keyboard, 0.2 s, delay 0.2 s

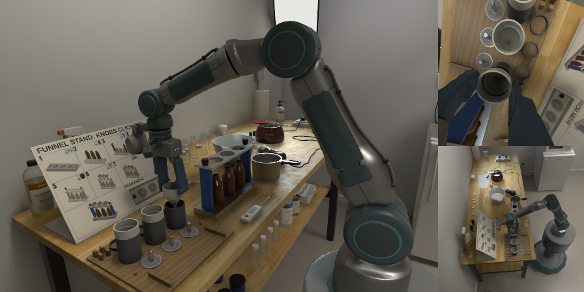R -172 355 781, 0 100 1, -83 -1 56, 59. Base. Camera 484, -1 29 96, 100 4 0

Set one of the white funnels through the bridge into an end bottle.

> d8 r38 w13 x10
